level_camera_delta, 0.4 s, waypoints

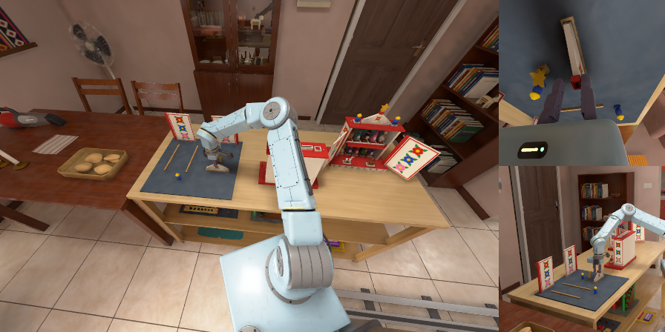R -174 640 571, 0 100 0, -11 0 -99, 27. Base. Head -19 49. Camera 710, 0 76 66, 100 0 0

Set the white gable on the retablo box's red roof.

R500500500500500500474 B500500500
